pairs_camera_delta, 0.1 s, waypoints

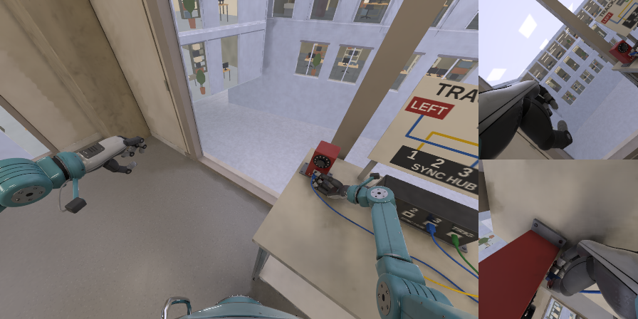R 322 72 703, -65 -60 47, -5 65 76, 10, tips 15 32 125, 24 57 126, 5 57 126. L -291 -4 494, 24 19 95, -50 87 -5, 16, tips 17 -25 107, 17 -68 108, 6 -43 74. Base. Head 0 46. Camera 605, 0 -70 -72

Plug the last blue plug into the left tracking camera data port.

R: position x=-10 y=+4 z=-3 rotation rx=-1.5 ry=+2.7 rz=+1.7 grip=+4 thumb thumb_x=+0 thumb_y=-2 thumb_z=+0 index index_x=+0 index_y=+3 index_z=+0 middle middle_x=+0 middle_y=+3 middle_z=+0 | L: position x=+0 y=+0 z=+0 grip=+1 thumb thumb_x=+0 thumb_y=+0 thumb_z=+0 index index_x=+0 index_y=+0 index_z=+0 middle middle_x=+0 middle_y=+0 middle_z=-1 | base forward=+0 left=+0 turn_left=+0.0 | head pan=+0.4 tilt=-0.1
